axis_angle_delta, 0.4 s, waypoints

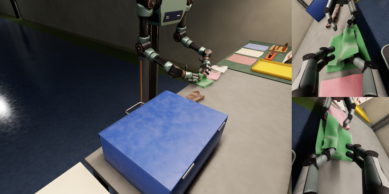R 394 -13 862, 35 81 -47, 80 0 60, 26, tips 0 -22 146, 12 21 147, -12 21 147. L 392 105 863, 35 -81 -47, -80 1 -60, 26, tips 0 22 146, 12 -21 147, -12 -21 147. Base. Camera 925 -1147 1458, -58 62 -54, 73 69 0

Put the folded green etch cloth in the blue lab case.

right position: -2.5 -4.9 3.0; gripper: 2.6; thumb: 0.0 -0.1 -0.1; index: 0.0 0.0 0.0; middle: 0.0 0.0 0.0
left position: -3.0 4.5 3.6; rotation: -0.71 -0.71 0.01 0.5; gripper: 2.6; thumb: 0.0 0.1 0.0; index: 0.0 0.0 0.0; middle: 0.0 -0.1 0.0
base: 0.0 0.0 0.0
